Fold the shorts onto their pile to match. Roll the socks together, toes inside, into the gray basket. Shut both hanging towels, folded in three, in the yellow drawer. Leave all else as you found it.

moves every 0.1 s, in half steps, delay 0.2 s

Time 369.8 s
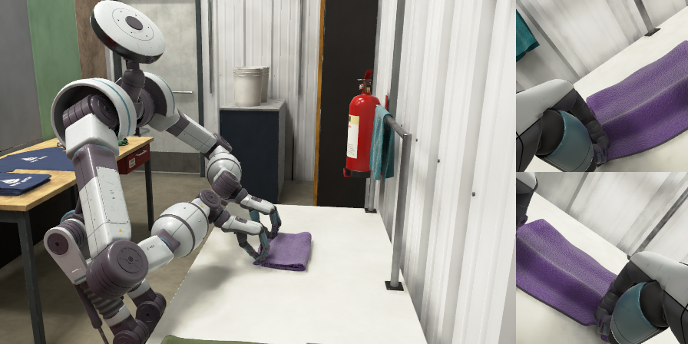C515 R499671608527596497596473488000t521559648i526570654m506563651e415631505 L511671655526597497404526512000t521442649i529431654m506436652e450614775

hold
R501498502 L502498499m500505498
R501492502501500502500 L502492499499500503500
R503486501500500504500t504514494i503481492m500499499e513490499 L502486499500500504500t503485493i498516493m500502499
R503480498500500504500t502494501i503497497m500510501e517488496 L504482500t501505500i499500498m500490501
R506480498500500504500t501474504i502514500m500521502 L506480498500500504500t500526504i500486500m500479502
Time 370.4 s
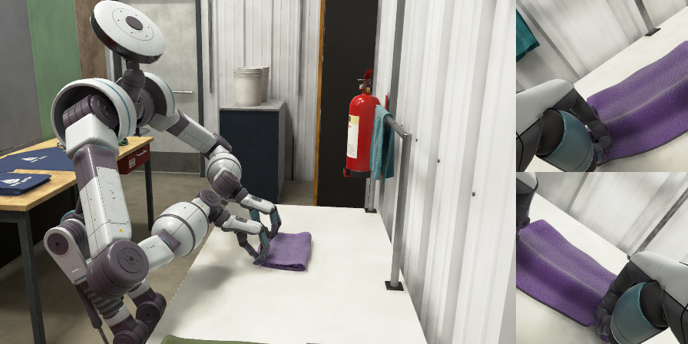C515 R499670608527596497596473488000t521559649i526570654m506563651e415631505 L511670655525597496404525512000t522441649i531432654m506437652e450614775

R506482498502500506500t501473504i501518500m500518502 L506482498500500504500t500528504i500485500m500482502
R509484499502500506500t500475503i501517501m500516502 L506482498500500504500t500524503i499482502m500484502
R509490499500500507500 L506488498502500506500i499490501
R510492501500500507500 L509492499502500506500
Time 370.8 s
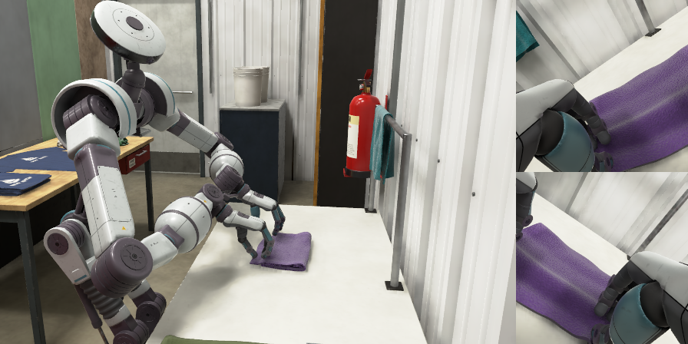C515 R500666608523597498596476488022t522539652i529581654m506581653e418629504 L512666655523597497403523512021t522462652i531421654m506419654e452613775

R512494500500500507500 L511494498502500506500t500502500
R511498498502500506500 L510498501500500504500
R509500496500500504500 L509498499500500504500
R508506497 L507506500
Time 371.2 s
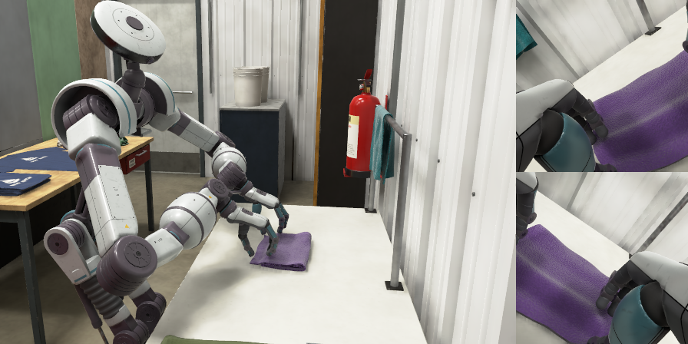C515 R502665608519598498598481488042t522527653i530589654m506589654e421628505 L513665655519598498403519513041t522473653i530411655m506411655e454612774

R503516501 L504516500e503500498
R500522500 L501524502e497502499
R500522500 L500520500e497504499
R500518500 L497516499
